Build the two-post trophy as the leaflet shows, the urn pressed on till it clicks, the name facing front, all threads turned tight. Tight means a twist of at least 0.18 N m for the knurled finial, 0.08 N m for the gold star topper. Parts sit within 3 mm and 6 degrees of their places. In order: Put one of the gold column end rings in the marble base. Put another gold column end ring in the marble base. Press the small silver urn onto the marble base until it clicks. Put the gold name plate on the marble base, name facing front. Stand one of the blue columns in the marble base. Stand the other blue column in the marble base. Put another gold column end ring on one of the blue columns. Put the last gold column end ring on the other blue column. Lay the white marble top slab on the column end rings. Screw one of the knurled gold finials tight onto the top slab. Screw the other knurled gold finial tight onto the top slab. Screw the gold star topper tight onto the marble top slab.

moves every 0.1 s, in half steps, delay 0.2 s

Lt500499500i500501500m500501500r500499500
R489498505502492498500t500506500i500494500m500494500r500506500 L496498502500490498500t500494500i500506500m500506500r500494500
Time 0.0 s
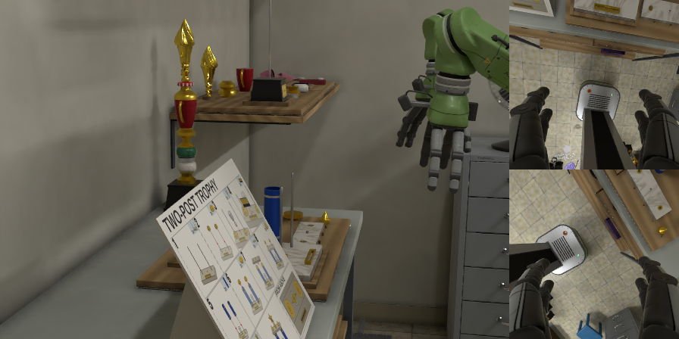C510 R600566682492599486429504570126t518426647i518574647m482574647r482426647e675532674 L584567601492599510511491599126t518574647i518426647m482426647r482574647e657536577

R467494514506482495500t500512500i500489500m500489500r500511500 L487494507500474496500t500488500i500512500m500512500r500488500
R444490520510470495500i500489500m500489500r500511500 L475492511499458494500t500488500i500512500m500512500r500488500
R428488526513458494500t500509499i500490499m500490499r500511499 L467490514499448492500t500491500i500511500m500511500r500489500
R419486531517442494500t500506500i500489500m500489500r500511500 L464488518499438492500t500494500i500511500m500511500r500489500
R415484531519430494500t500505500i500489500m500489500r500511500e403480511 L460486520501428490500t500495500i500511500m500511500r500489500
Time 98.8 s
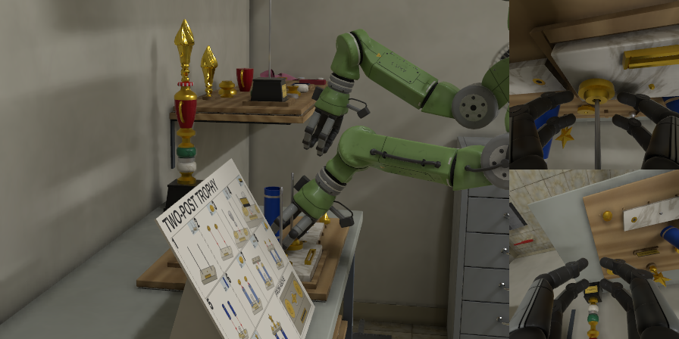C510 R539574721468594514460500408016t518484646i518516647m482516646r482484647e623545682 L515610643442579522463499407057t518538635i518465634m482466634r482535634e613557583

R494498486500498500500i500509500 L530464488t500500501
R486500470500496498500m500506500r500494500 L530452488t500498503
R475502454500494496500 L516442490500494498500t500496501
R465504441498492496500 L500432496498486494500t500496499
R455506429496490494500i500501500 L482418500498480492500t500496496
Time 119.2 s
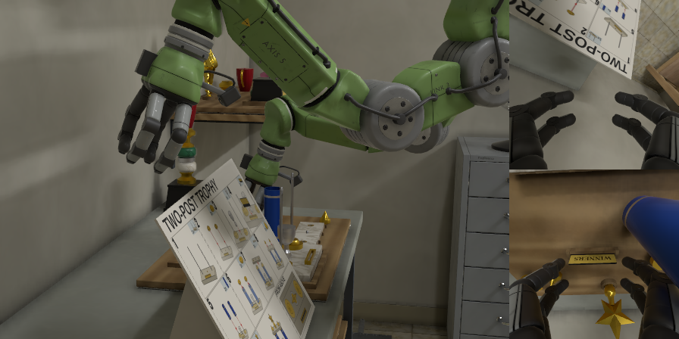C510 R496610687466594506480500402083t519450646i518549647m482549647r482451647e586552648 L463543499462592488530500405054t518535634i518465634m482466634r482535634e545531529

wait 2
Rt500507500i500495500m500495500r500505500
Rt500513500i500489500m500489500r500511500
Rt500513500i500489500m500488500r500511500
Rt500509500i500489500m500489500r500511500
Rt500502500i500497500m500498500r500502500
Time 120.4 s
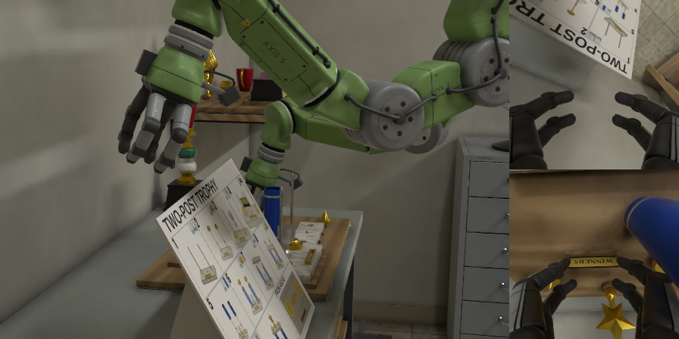C510 R496611687466594507480500402065t519459647i518540647m482531646r482470646e587553648 L463543499462592488530500405054t518535634i518465634m482466634r482535634e545531529

Rm500494499r500505499
Rt500516498i500480497m500498500
Rt500515498i500481497m500501501r500499501
R502490500t500513499i500483498m500504501r500496501
R502476500t500512499i500485498m500505501r500495501
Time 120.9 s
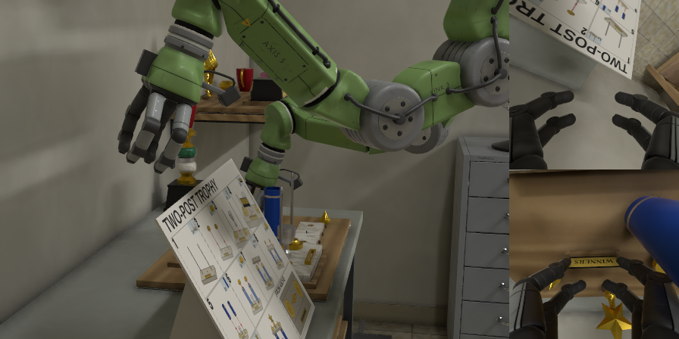C510 R496611687466594507480500402064t519460646i518540647m482521644r482479644e587553648 L463543499462592488530500405054t518535634i518465634m482466634r482535634e545531529

R502462498i500486498m500505501r500495501
R500454496i500485498m500502500r500498500
R498450492t500514498i500481498m500498500r500502500
R498446488t500514498i500480497m500496499r500504499
R498438482t500515498i500479497m500496499r500504499
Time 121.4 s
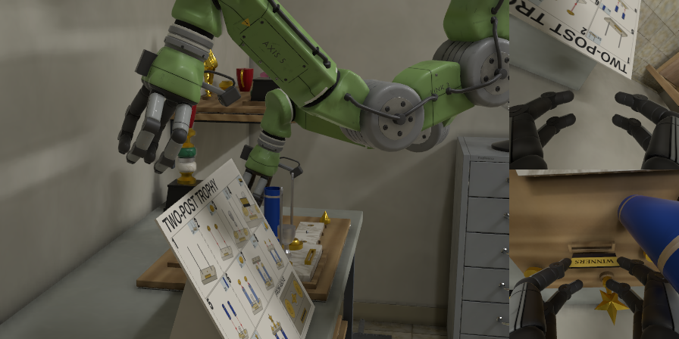C510 R496601686466594507480500402065t519460647i518541647m482525645r482475645e586551648 L463543498462592488530500405054t518535634i518465634m482466634r482535634e545531529

R497428478t500514498i500480497
R499418468t500513498i500481497m500501500r500499500
R505414456t500512498i500483498m500503501r500497501
R515418444t500511498i500484498m500504501r500496501
R526428429
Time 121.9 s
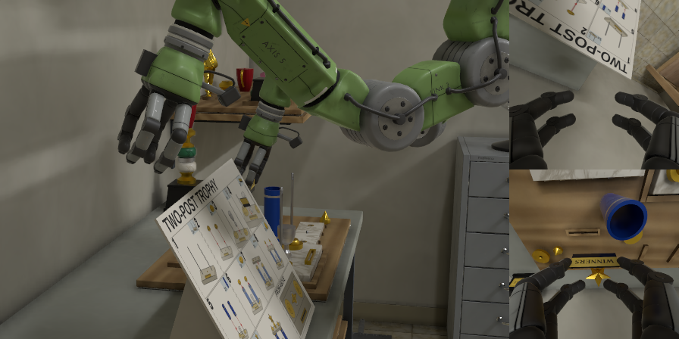C510 R496582678466594507480500402065t519460647i518541647m482523644r482477644e585548647 L463543499462592488530500405054t518535634i518465634m482466634r482535634e545531529

R536442419r500499500
R544458413t500512499i500482498m500499500r500501500
R550470411t500513498i500481497m500497499r500503499
R552474409t500514498i500480497
R550474411i500481497
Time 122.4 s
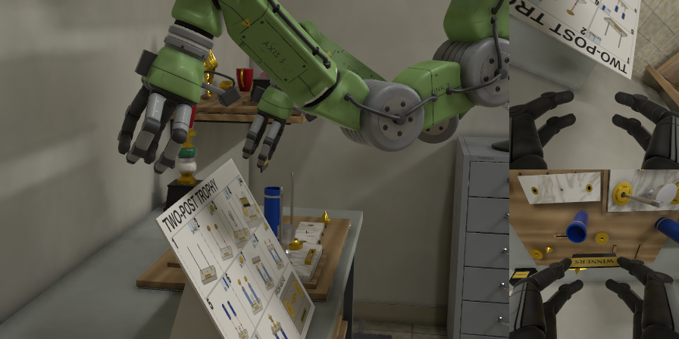C510 R507567654466594507480500402065t519460647i518541647m482524644r482476644e594546641 L463543498462592488530500405054t518535634i518465634m482466634r482535634e545531529

R548476413t500513498
R548480413m500501500r500499500
R550486411
R548508417i500482498m500501501r500499501
R542540427
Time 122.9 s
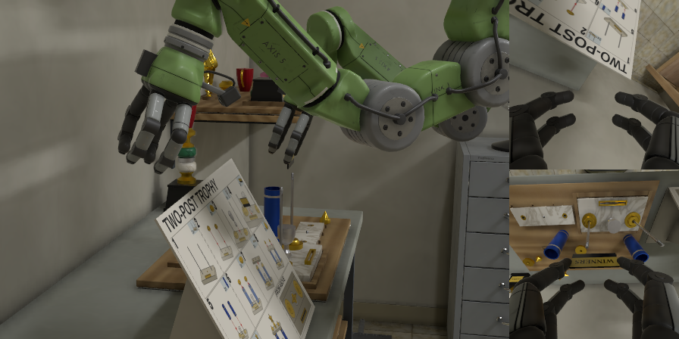C510 R518562633466594507480500402065t519460647i518541647m482523644r482477644e603545640 L463543498462592488530500405054t518535634i518465634m482466634r482535634e545531529

R531572449
R517588474
R508592492t500512499i500483498m500501500r500499500
R504590500t500511499
R504582502i500484498m500502500r500498500
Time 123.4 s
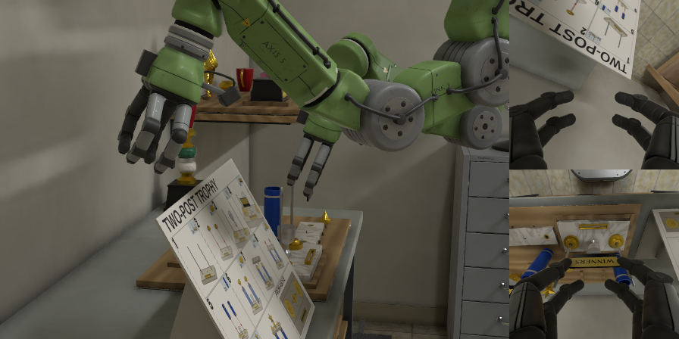C510 R524580621466594507480500402065t519461646i518541647m482524645r482476645e611551644 L463543498462592488530500405054t518535634i518465634m482466634r482535634e545531529

R502574500
R502564500
R502552502t500512499i500482498m500499500r500501500
R504534502t500513498i500480497m500497499r500503499
hold
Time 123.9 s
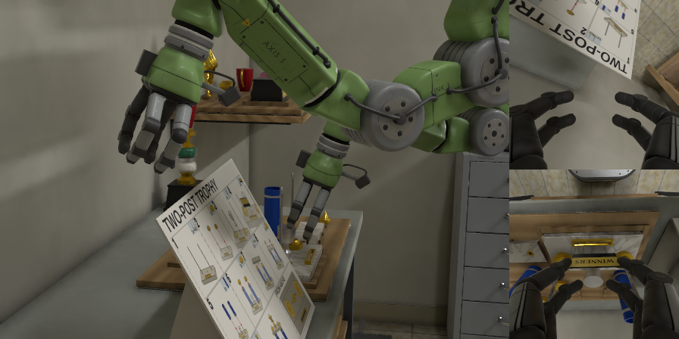C510 R524598621466594507480500402065t519461647i518541647m482526645r482474645e615554645 L463543498462592488530500405054t518535634i518465634m482466634r482535634e545531529

R502502502
Ri500481497
Rt500512498i500482497m500501500r500499500
hold
Ri500483498m500502501r500498501
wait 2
R504508502t500511498
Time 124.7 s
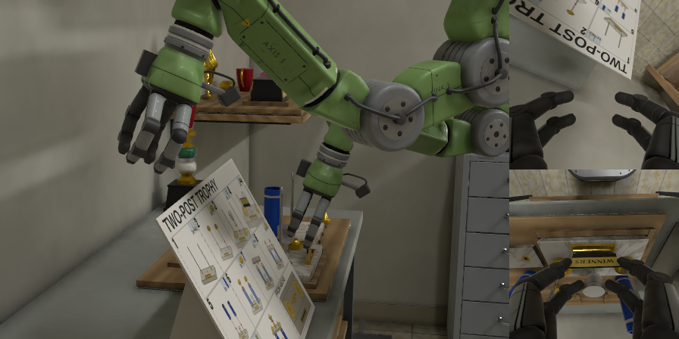C510 R524600621466594507480500402065t519461647i518541647m482525645r482475645e616554646 L463543498462592488530500405054t518535634i518465634m482466634r482535634e545531529

R504516504500500498500
R504518504
R502516502
R502514500
R502512500
R502508502
